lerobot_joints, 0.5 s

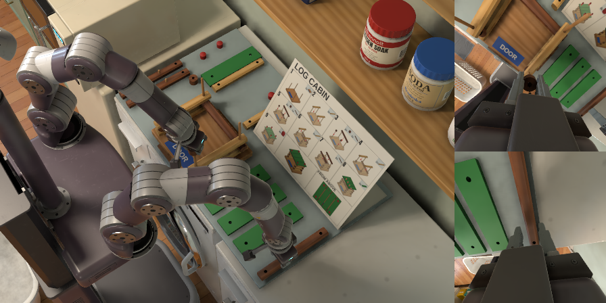R joints 34 33 36 94 13 14 -47, 382 -392 71, 9 0 -100, 0 -100 0, 35. L joints -47 6 41 99 -29 33 101, 344 -27 203, 24 14 -96, 50 -87 0, 27. Torso joints 811. Base. Camera -53 -846 1694, 27 43 -86, 82 -57 -3
{"right_j1.pos": 34.0, "right_j2.pos": 33.2, "right_j3.pos": 35.6, "right_j4.pos": 93.6, "right_j5.pos": 13.3, "right_j6.pos": 13.6, "right_j7.pos": -46.8, "right_grip.pos": 37, "left_j1.pos": -46.9, "left_j2.pos": 6.4, "left_j3.pos": 40.6, "left_j4.pos": 99.5, "left_j5.pos": -29.0, "left_j6.pos": 33.3, "left_j7.pos": 101.2, "left_grip.pos": 29, "t1.pos": 810.5, "forward.pos": 0.0, "left.pos": 0.0, "turn_left.pos": 0.0}

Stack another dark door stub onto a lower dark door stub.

{"right_j1.pos": 34.0, "right_j2.pos": 32.3, "right_j3.pos": 35.2, "right_j4.pos": 94.3, "right_j5.pos": 12.7, "right_j6.pos": 14.2, "right_j7.pos": -46.3, "right_grip.pos": 37, "left_j1.pos": -47.0, "left_j2.pos": 11.2, "left_j3.pos": 46.9, "left_j4.pos": 95.4, "left_j5.pos": -35.4, "left_j6.pos": 27.4, "left_j7.pos": 108.8, "left_grip.pos": 1, "t1.pos": 804.3, "forward.pos": 0.1, "left.pos": 0.0, "turn_left.pos": 0.0}
